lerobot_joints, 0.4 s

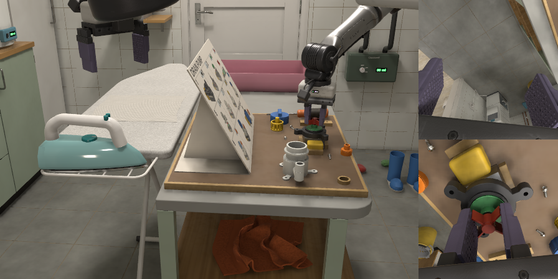R joints 60 33 -112 108 -129 65 -30, 354 -130 97, 0 0 -100, 88 47 0, 28. L joints -6 78 2 121 77 -92 30, 360 466 351, 0 0 -100, 0 -100 0, 94. Torso joints 600. Base. Camera -378 854 523, 72 -59 -38, -64 -77 -1
{"right_j1.pos": 60.4, "right_j2.pos": 33.4, "right_j3.pos": -111.7, "right_j4.pos": 107.6, "right_j5.pos": -128.6, "right_j6.pos": 64.8, "right_j7.pos": -30.2, "right_grip.pos": 30, "left_j1.pos": -6.5, "left_j2.pos": 77.8, "left_j3.pos": 2.2, "left_j4.pos": 120.9, "left_j5.pos": 77.4, "left_j6.pos": -92.5, "left_j7.pos": 29.7, "left_grip.pos": 100, "t1.pos": 599.7, "forward.pos": 0.0, "left.pos": 0.0, "turn_left.pos": 0.0}

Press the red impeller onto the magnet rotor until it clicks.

{"right_j1.pos": 60.3, "right_j2.pos": 33.5, "right_j3.pos": -111.8, "right_j4.pos": 107.9, "right_j5.pos": -129.2, "right_j6.pos": 64.9, "right_j7.pos": -29.9, "right_grip.pos": 46, "left_j1.pos": -6.5, "left_j2.pos": 77.8, "left_j3.pos": 2.2, "left_j4.pos": 120.8, "left_j5.pos": 77.4, "left_j6.pos": -92.5, "left_j7.pos": 29.7, "left_grip.pos": 100, "t1.pos": 599.7, "forward.pos": -0.1, "left.pos": 0.0, "turn_left.pos": 0.0}
